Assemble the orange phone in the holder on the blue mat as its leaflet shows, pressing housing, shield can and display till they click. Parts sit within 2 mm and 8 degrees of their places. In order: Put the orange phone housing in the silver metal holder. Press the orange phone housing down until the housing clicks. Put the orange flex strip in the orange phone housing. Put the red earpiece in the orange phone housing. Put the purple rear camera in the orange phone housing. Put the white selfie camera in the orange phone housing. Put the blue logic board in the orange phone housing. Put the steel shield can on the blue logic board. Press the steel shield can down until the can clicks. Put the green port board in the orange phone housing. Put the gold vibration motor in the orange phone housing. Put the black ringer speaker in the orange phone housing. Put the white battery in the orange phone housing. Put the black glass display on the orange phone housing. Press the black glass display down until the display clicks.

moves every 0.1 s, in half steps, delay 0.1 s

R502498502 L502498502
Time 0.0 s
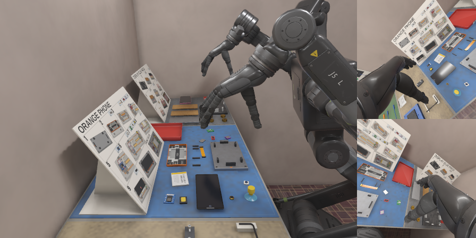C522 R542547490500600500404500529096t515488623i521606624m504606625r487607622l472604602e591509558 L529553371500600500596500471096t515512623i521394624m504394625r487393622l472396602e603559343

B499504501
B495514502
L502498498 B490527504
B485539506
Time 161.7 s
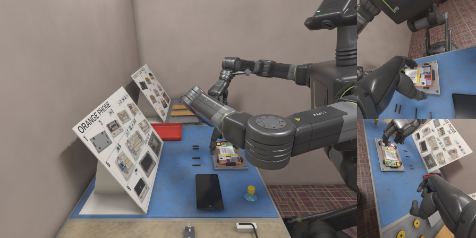C522 R546592503500600500426500433015t517526607i517568608m506544574r490540566l479539559e623558568 L537603428501600496410499456084t515503624i523404625m506403625r490460566l479461559e547559357

L484496465502430502500
L484498465500430502500
L484498465500430502500
L484498467502430500500e547492432
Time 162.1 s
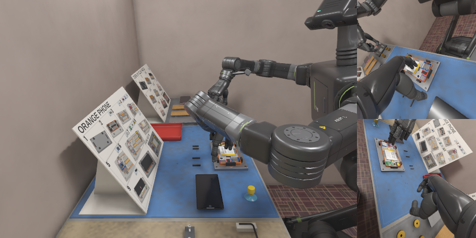C522 R547592503500600500426500433015t517526607i517568608m506544574r490540566l479539559e623558568 L534603421502600497442499419084t515503624i523404625m506403625r490460566l479461559e555559341

L484500465502430500500
L486498467500430502500
L486500467500430502500
L486498467500428502500
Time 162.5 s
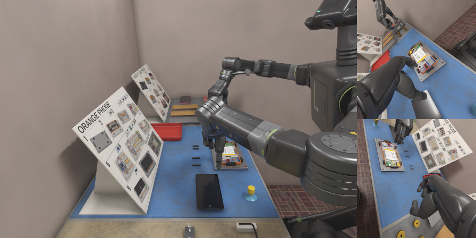C522 R546592503500600500426500433015t517526607i517568608m506544574r490540566l479539559e623558568 L531603415502600499487499401084t515503624i523404625m506403625r490460566l479461559e564558328

L484500467500428502500
L487500469500430502500
L487502469500430502500
L486502467500428500500
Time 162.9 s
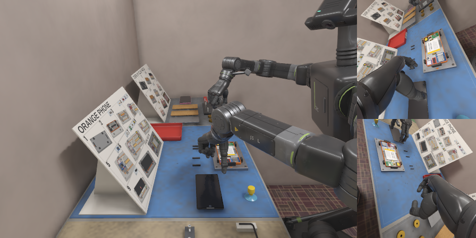C522 R546592503500600500426500433015t517526607i517568608m506544574r490540566l479539559e623558568 L527604408502600500536499407084t515503624i523404625m506403625r490460566l479461559e574557320

L484502467500430500500e525492481
L484502467500428502500e518492489
L485504469500430502500
L486506467500430502500
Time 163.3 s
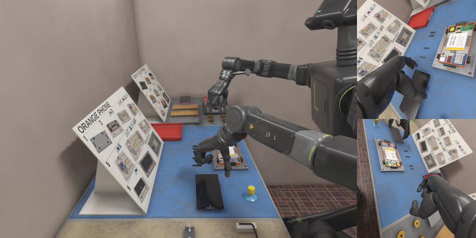C522 R546592503500600500426500433015t517526607i517568608m506544574r490540566l479539559e622558568 L524605401501600501576500435084t515503624i523404625m506403625r490460566l479461559e579556316

L484510465498430500500
L482508465498432500500
L484510467498442500500
L487514469498452500500
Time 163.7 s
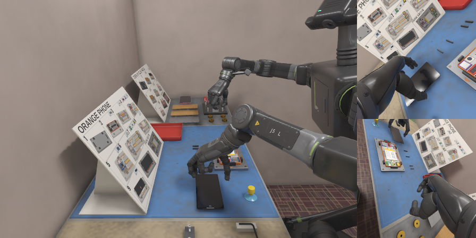C522 R546592503500600500426500433015t517526607i517568608m506544574r490540566l479539559e623558568 L520607394500600500597500476084t515503624i523404625m506403625r490460566l479461559e579556316

L489516475498470500500
L491514482500486500500
L497510488
hold
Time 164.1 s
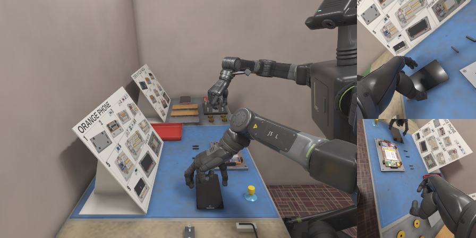C522 R546592503500600500426500433015t517526607i517568608m506544574r490540566l479539559e623558568 L518610389500600500600500495084t515503624i523404625m506403625r490460566l479461559e578557317

L502498500
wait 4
L502496502
hold
hold
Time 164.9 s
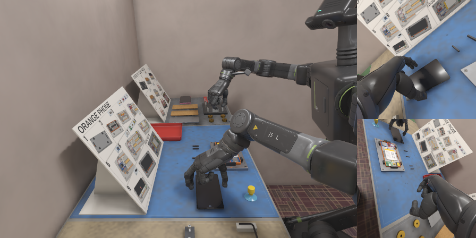C522 R546592503500600500426500433015t517526607i517568608m506544574r490540566l479539559e623558568 L518610389500600500600500495084t515503624i523404625m506403625r490460566l479461559e578558316

L502498502
hold
hold
L502504500
L502510500500498500500
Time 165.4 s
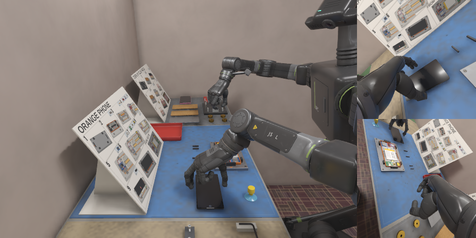C522 R546592503500600500426500433015t517526607i517568608m506544574r490540566l479539559e623558568 L518610389500600500600500494084t515503624i523404625m506403625r490460566l479461559e578558317

L502514500
L502514500
L502514500
L502512500
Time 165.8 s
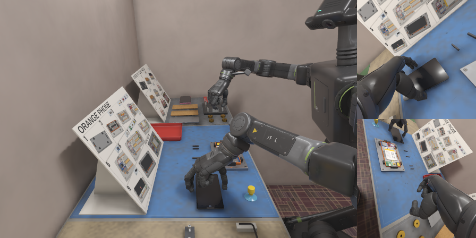C522 R546592503500600500426500433015t517526607i517568608m506544574r490540566l479539559e623558568 L518614389501600500600499495084t515503624i523404625m506403625r490460566l479461559e578559317

L502506500
L502502500
L502500500
hold
hold
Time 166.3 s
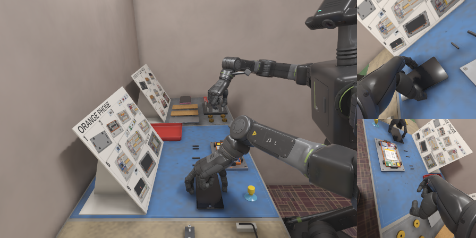C522 R547592503500600500426500433015t517526607i517568608m506544574r490540566l479539559e623558568 L518615389500600500600500495084t515503624i523404625m506403625r490460566l479461559e578559317

Lt500494500i500506500m500506500
hold
Lt500494500i500506500
Lt500495500i500506500m500506500
Lt500499500i500502500
Lm500505500
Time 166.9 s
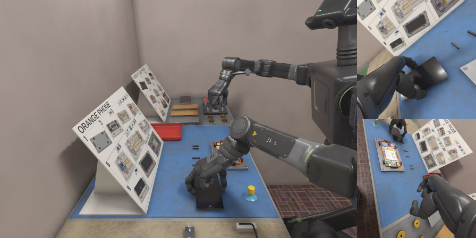C522 R546592503500600500426500433015t517526607i517568608m506544574r490540566l479539559e623558568 L518615389500600500600500495072t515497624i523410625m506409625r490460566l479461559e578559317

Lt500495501i500503501m500501501
Lt500489501i500506501m500503501r500500499l500500499
Lt501483500i500508500m500506500r500500497l500500497
Lt501483500i500509500m500507500
L500500500500500500500r500500497
Lr500500497l501499498
Li499509500l501499498
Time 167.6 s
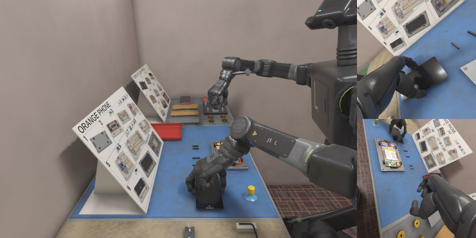C522 R546592503500600500426500433015t517526607i517568608m506544574r490540566l479539559e623558568 L518615389500600500600500495070t515496625i524411625m507410625r490460562l479460556e578559317

Lr500500497l501499498
Lr500500497l500500498
L502498500
L504490502r500499498l500500498e498490500
L506478508
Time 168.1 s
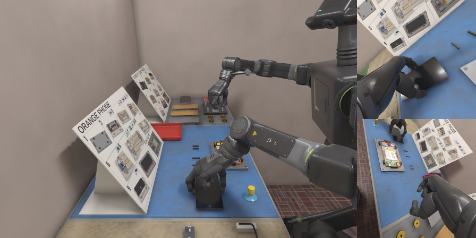C522 R546592503500600500426500433015t517526607i517568608m506544574r490540566l479539559e623558568 L518615389500600500600500495070t515496625i524411625m507410625r490460558l479460553e578559317

L513468525
L524466549r499499499l500499499
L537472572
L544476588
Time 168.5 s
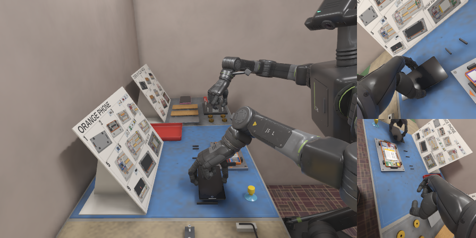C522 R547592503500600500426500433015t517526607i517568608m506544574r490540566l479539559e622558568 L521610396500600500600500495070t515496625i524411625m507410625r490459557l479459552e575557319

L549482600r500499499
L551486602e424492586
L553492602e426492596
L551494598e433496603
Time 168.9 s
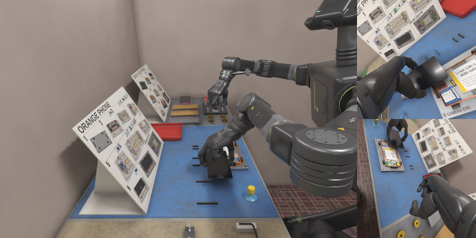C522 R546592503500600500426500433015t517526607i517568608m506544574r490540566l479539559e622558568 L531607416500600500600500495070t515496625i524411625m507410625r490458556l478458551e561557332

L548500592e441504605
L542502582e453504598
L535504566
L529506553
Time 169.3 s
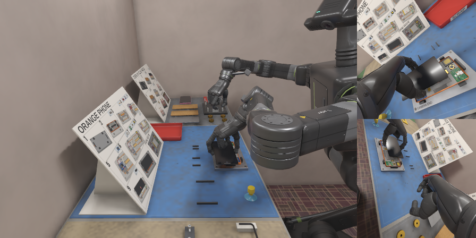C522 R546592503500600500426500433015t517526607i517568608m506544574r490540566l479539559e622559568 L540607435500600500600500496070t515496625i524411625m507410625r490458556l478458551e547557357

L520508535
L513506523
L506502510
L504500504
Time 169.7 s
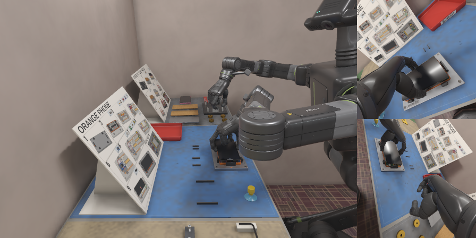C522 R547592503500600500426500433015t517526607i517568608m506544574r490540566l479539559e622559568 L543609441500600500600500496070t515496625i524411625m507410625r490458556l478458551e545558363

hold
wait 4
L500498496
hold
L502500496
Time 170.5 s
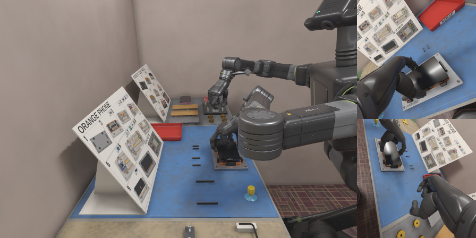C522 R547592503500600500426500433015t517526607i517568608m506544574r490540566l479539559e622559568 L543609441500600500600500495070t515496625i524411625m507410625r490458556l478458551e545558364

hold
L502498498
hold
L502498500498500502500
L502502500494500502500
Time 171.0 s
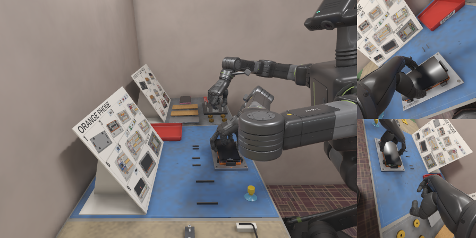C522 R547592503500600500426500433015t517526607i517568608m506544574r490540566l479539559e622559568 L543609440500600500600500495070t515496625i524411625m507410625r490458556l478458551e545558363

L502506500494498502500
L500506498496498500500
L502506498
L502504498
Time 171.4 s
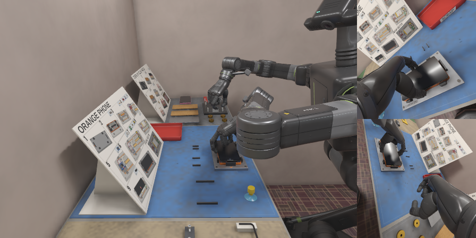C522 R547592503500600500426500433015t517526607i517568608m506544574r490540566l479539559e622559568 L543610441499600497600501496070t515496625i524411625m507410625r490458556l478458551e544559366

hold
L500502500
Lt501492500i500505500m500503499
Lt500499500i500499500m500500501
L502500498t500501500m500499500
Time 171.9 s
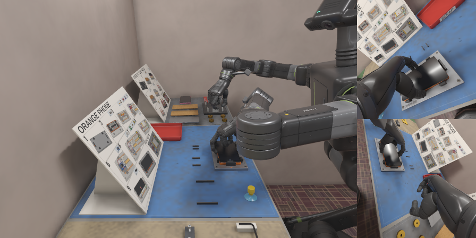C522 R547592503500600500426500433015t517526607i517568608m506544574r490540566l479539559e622559568 L543611441499600497600500496072t515497624i524410625m507410626r490458556l478458551e544559366

Lt500501500i500498500m500498500
L502500498t500502500i500498500m500498499
Lm500498500
hold
Li500499500r500500501
Li500498500r500502503l500502504
Li500499500r500502506l500501503
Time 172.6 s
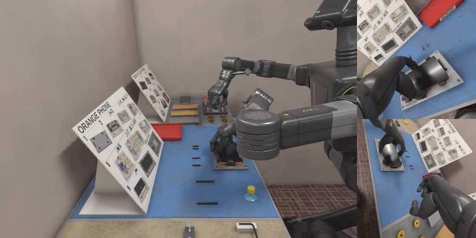C522 R547592503500600500426500433015t517526607i517568608m506544574r490540566l479539559e622559568 L543611441499600497600500496077t515499624i524408625m507407625r490458556l478458551e544559366

Lr500501504l501503504
Lr500500503l501501505
Lr500500502
L502496498r500500502
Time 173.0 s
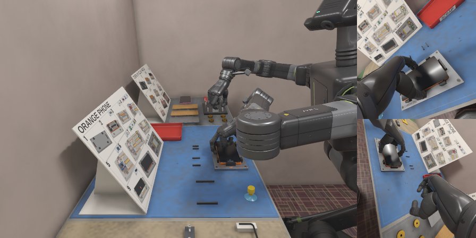C522 R547592503500600500426500433015t517526607i517568608m506544574r490540566l479539559e622559568 L543611441499600497600500496078t515500624i524407625m507407625r490460562l479461556e544559366

L502486498r500500502
L502476498t500497500i500503500m500503500r500500503l500500501
L500480498t500492500i500509500m500508500
L502492498502502500500t500488500i500513500m500512500
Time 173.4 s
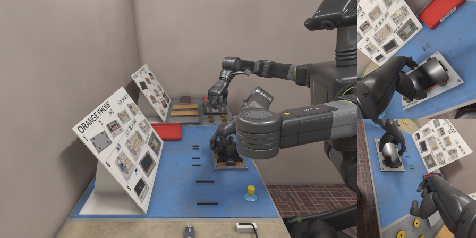C522 R547592503500600500426500433015t517526607i517568608m506544574r490540566l479539559e622559568 L543609441499600497600501496077t515499624i524407625m507407625r490460564l479461559e544558366

L502498498t500493500i500506500m500507500
L502498498t501489500i500505500m500505499r500500499l500500499
L502498498502500500500t501500500m500502500r500500501l501500500
L502498498504500500500t500499500i500502500m500502500r500500501
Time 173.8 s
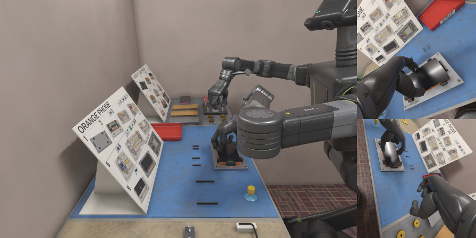C522 R547592503500600500426500433015t517526607i517568608m506544574r490540566l479539559e622559568 L543608440499600498600501495056t515489624i524418625m507418625r490460566l479461559e545558365

Lt501485498i499509499m500510499r500500499l500500499
L502498496502500500500t500498500i500501500m500502500r500500499l499500500
L502502498t500492499i500504500m500504499l500500499
L502506498t499507501i501496501m500496501r500500501l500500501
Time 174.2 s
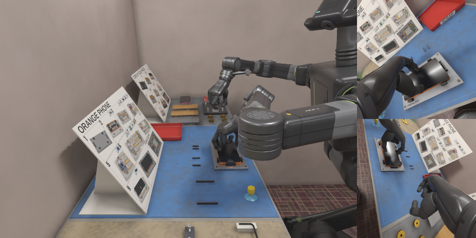C522 R547592503500600500426500433015t517526607i517568608m506544574r490540566l479539559e622559568 L543608440500600499600500495041t516480624i523424625m507424625r490460565l478461559e545559364

L500510498i500498500
L500512498t500506500i500497500e500502494
L502516498500502498500t500507500i500497500e502502498
R500498498 L504520498m500498500
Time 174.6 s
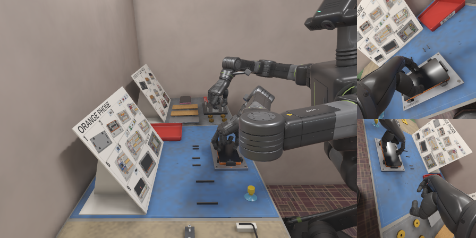C522 R547592503500600500426500433015t517526607i517568608m506544574r490540566l479539559e622558568 L543609440499600500600501495045t515482624i524422625m506422625r490460566l478461560e545559363

L504520498t500507500m500497500
Lt500508501
Lm500497501
Lt501508501i501496500m500497501
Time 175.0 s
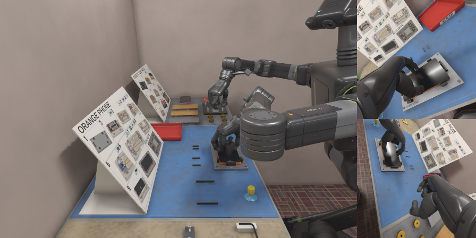C522 R547592503500600500426500433015t517526607i517568608m506544574r490540566l479539559e622558568 L543609441499600501600501495046t515483623i523422625m506421625r490460566l478461560e545558363

Lt501509501
L506516498t501511501i501494500m500496501
L506510498t501512501i501495501m500495501
L506500498t501513501
L506490496t501512501i500501501m500494502
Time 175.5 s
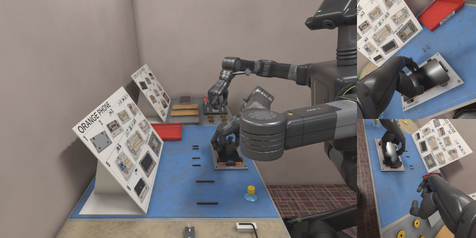C522 R546592503500600500426500433015t517526607i517568608m506544574r490540566l479539559e622558568 L543609441500600500600500495053t515487624i524416625m506421625r490460566l478461560e545558363

L504482496t500502500i499500500m500498501
L502476498t500484499i499505499m500507499r500500499l501500499
L502478500t501467495i499511498m500515496r500500497l501500497
L500484500t500501500i500502500m500501500r499500500l501500500
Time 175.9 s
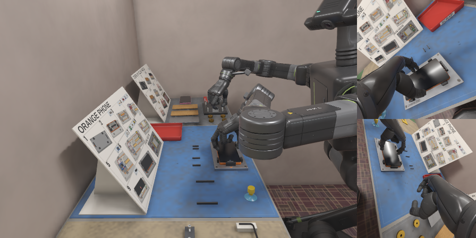C522 R547592503500600500426500433015t517526607i517568608m506544574r490540566l479539559e623558568 L543606440500600500600500494052t515487625i524419625m506421625r490460566l479461559e545556363

L500492498t500507501r500500501l500500501
hold
L502498498t500504500i500498500m500497500
hold
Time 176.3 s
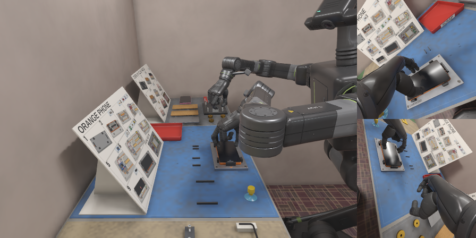C522 R547592503500600500426500433015t517526607i517568608m506544574r490540566l479539559e623558568 L543605440500600500600500494051t515487625i524420626m506420626r490460566l479461559e545556363

hold
L501482484
L500468468500502500500
L497458440500512502500
L496462418500524500500e549480384
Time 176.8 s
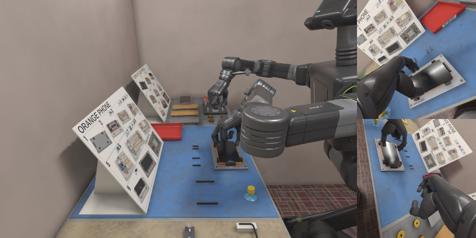C522 R546592503500600500426500433015t517526607i517568608m506544574r490540566l479539559e623558568 L543601437500600500600500493053t515488625i524419625m506419625r490460566l479461560e547554356

L495466402500534500500e573486356
L497474398502538500500e595498353
L497480400500540500500e610506361
L495484402500542500500e624508374
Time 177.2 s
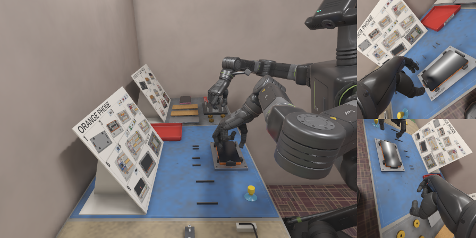C522 R547592503500600500426500433015t517526607i517568608m506544574r490540566l479539559e623558568 L542595420500600500596500474053t515488625i524419625m506419625r490460566l479461560e559552334

L495486404500542500500
L495490402500542500500
L495492402500542500500
L495492404500540500500
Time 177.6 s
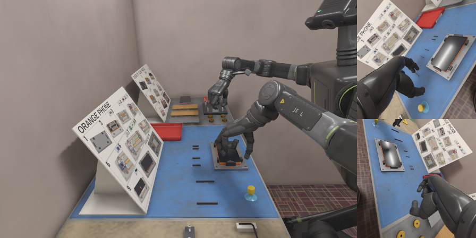C522 R547592503500600500426500433015t517526607i517568608m506544574r490540566l479539559e623558568 L541593400500600500585500447053t515488625i524419625m506419625r490460566l479461560e585554312

L496494412500534500500
L496496424500528500500
L497498444500518500500
L498498462
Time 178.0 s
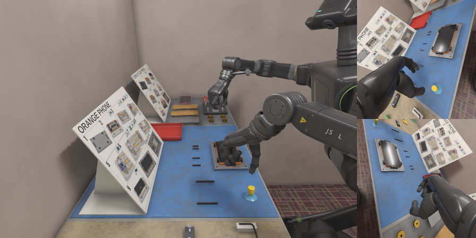C522 R547592502500600500426500433015t517526607i517568608m506544574r490540566l479539559e622558568 L540592383500600501570500429053t515488625i524419625m506419625r490460566l479461560e605555304

L501498482
L502498494498502500500
hold
hold
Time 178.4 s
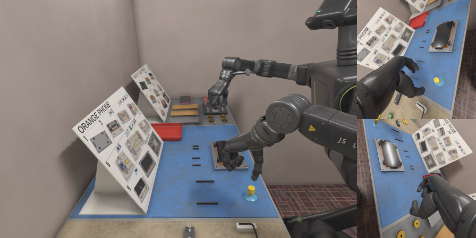C522 R547592503500600500426500433015t517526607i517568608m506544574r490540566l479539559e622558568 L540592377500600500567500426053t515488625i524419625m506419625r490460566l479461560e609555304

hold
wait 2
L502498504
hold
hold
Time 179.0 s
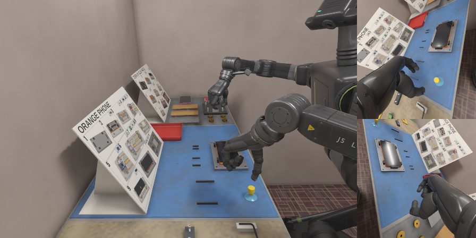C522 R546592503500600500426500433015t517526607i517568608m506544574r490540566l479539559e622558568 L540592378500600500567500426053t515488625i524419625m506419625r490460566l479461560e608555304

hold
hold
hold
hold
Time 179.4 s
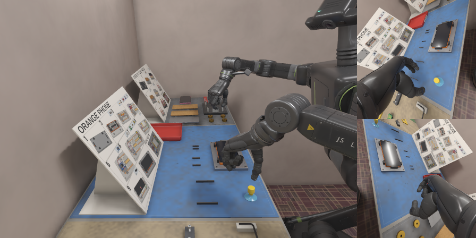C522 R546592503500600500426500433015t517526607i517568608m506544574r490540566l479539559e622558568 L540592378500600500567500426053t515488625i524419625m506419625r490460566l479461560e608555304

hold
hold
hold
hold
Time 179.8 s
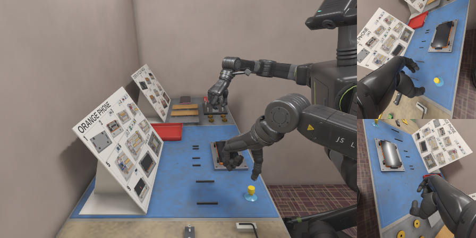C522 R546592503500600500426500433015t517526607i517568608m506544574r490540566l479539559e622558568 L540592378500600500567500426053t515488625i524419625m506419625r490460566l479461560e608555304

done
